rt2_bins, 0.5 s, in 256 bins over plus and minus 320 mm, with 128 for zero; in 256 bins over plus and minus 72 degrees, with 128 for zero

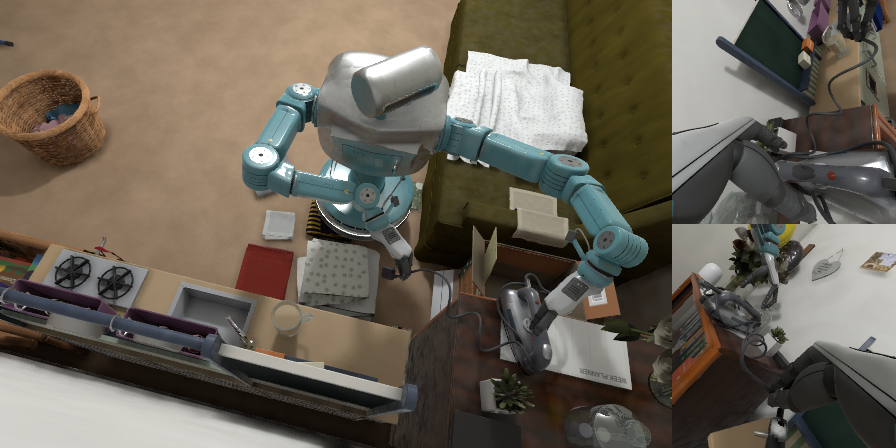R 620 154 828, 40 36 -84, 62 57 54, 1, tips 17 37 126, 23 53 126, 5 52 124. L 678 485 919, 15 18 -97, -78 63 0, 84, tips 15 4 125, 21 -93 128, 4 -97 125. Camera 1023 14 1798, -46 -6 -89, -23 97 5

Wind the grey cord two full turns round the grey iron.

0 128 128 128 128 128 128 255 128 128 128 128 128 128 128 128 128 128 128 113 130 126 80 30 128 128 128 128 128 128 128 128 128
